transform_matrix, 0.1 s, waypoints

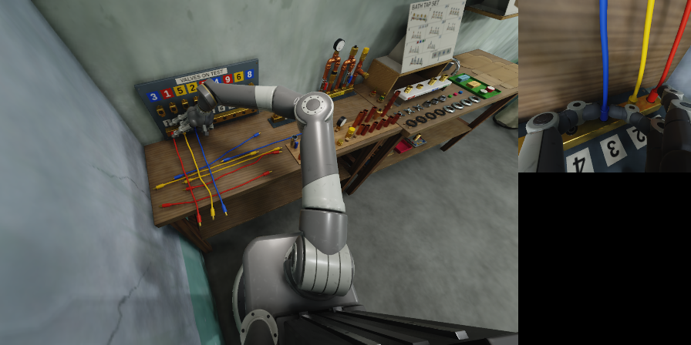R 724 387 54, 25 47 -84, -27 87 41, 8, tips 0 -17 156, 30 97 175, 0 14 159, -30 105 172. Base. Camera 9 148 692, 56 -6 -83, -11 -99 0
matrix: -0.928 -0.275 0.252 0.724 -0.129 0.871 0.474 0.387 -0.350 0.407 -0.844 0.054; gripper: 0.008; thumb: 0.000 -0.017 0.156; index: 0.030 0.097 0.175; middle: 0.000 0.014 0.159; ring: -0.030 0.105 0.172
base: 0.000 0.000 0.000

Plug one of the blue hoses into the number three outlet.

matrix: -0.929 -0.274 0.250 0.725 -0.132 0.874 0.468 0.387 -0.347 0.401 -0.848 0.054; gripper: 0.000; index: 0.030 0.098 0.175; ring: -0.030 0.106 0.172
